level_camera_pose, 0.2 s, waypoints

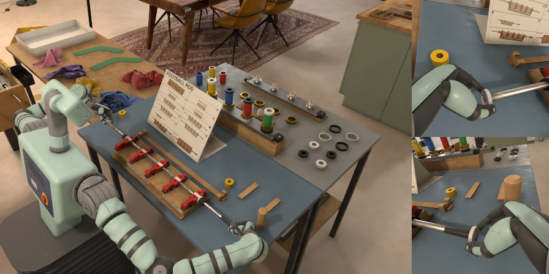R 105 1048 752, -62 61 50, 72 17 67, 15, tips 12 19 104, 13 56 105, 5 38 53. L -495 1047 1385, 34 57 -75, -66 -42 -62, 15, tips 14 -19 104, 13 -56 105, 5 -38 53. Base. Camera 1089, 0 64 77, 100 0 0
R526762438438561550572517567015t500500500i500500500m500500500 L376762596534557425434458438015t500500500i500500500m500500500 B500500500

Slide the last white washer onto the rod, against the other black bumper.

R524762440438561550572517567000t502511498i502490497 L378762594534557425434458438000t501489497i502511497
